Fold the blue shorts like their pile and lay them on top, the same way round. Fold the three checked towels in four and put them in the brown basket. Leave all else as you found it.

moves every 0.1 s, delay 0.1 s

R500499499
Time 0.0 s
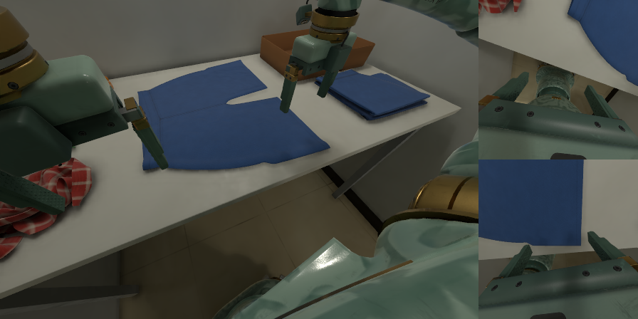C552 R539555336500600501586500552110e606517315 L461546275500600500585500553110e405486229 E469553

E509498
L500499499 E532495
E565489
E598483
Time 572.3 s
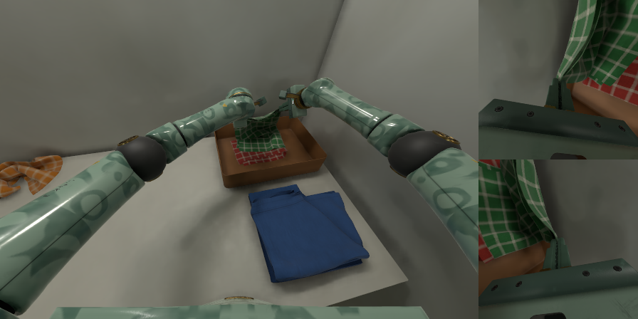C548 R546595407469567567486427567002e587556302 L496599396493568573515573433003e451561303 E500549

R503514485495500499500 L503514485494500499500
R503514486495500499500 L503514486495500499500
R502514486495500499500 L502513487495500499500e497504499
R503513487495500499500 L502513488495500499500
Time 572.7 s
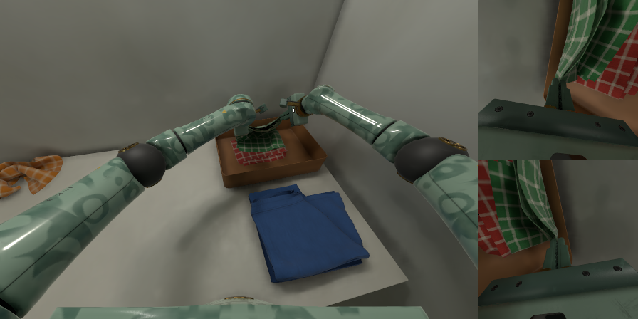C548 R547602401470573562484432572002e591558301 L497606390494574567516567428003e450565302 E500549

R502512489495500499500 L502511488496500499500
R502512489495500499500 L503511489496500499500
R501511490496500499500 L502511490495500499500
R502511491496500499500 L502511490495500499500
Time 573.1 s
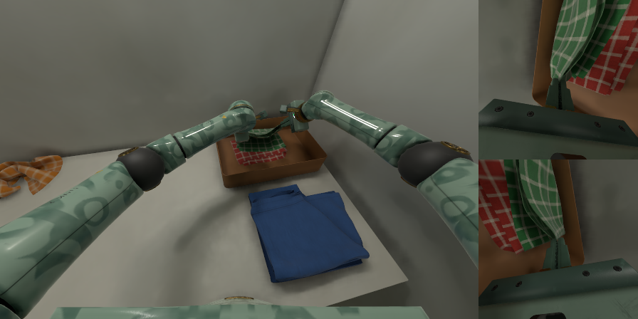C548 R548608397471577556483438577002e593560299 L498611385495578563517562424002e448567301 E500549

R502510491496500499500 L502510491496500499500
R502510491496500499500 L501509492497500499500
R501509492497500499500 L501508493497500499500
R501506495498500500500 L501505495
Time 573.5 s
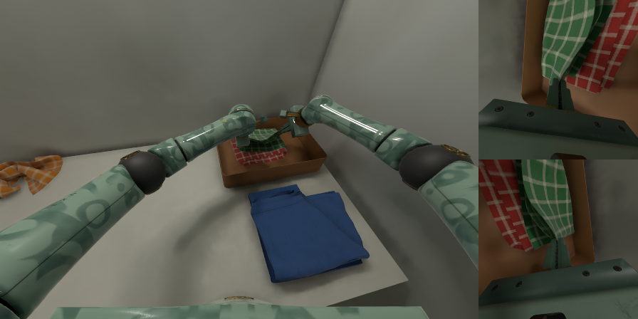C548 R549612393472581552482443580002e593561299 L499616381496582558518557420002e449569300 E500549

hold
hold
hold
R498494504501499500500 L499494504
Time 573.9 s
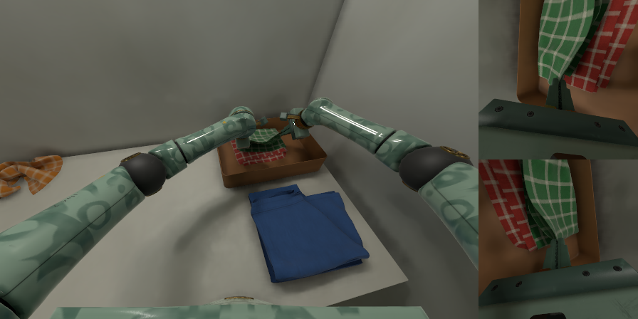C548 R549614392473582551482444581002e594561298 L499617380496582556518556419002e449570300 E500549

R497488509502499500500 L498489509501500500500
R497485511502500501500e493491506 L497486511502500501500
R497485511502500501500 L497486511503500501500
R498484510503499501500 L498485510503500500500
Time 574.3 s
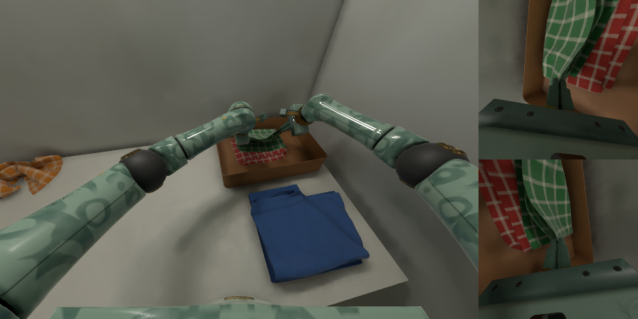C548 R548611395472581552482442580002e592559300 L498614384496582557518557420002e450567301 E500549

R498484509503499501500 L498484509503499500500
R498482508 L498482508
R498481506502500500500 L498481506502500501500
R498479505503500500500 L498480505502500501500
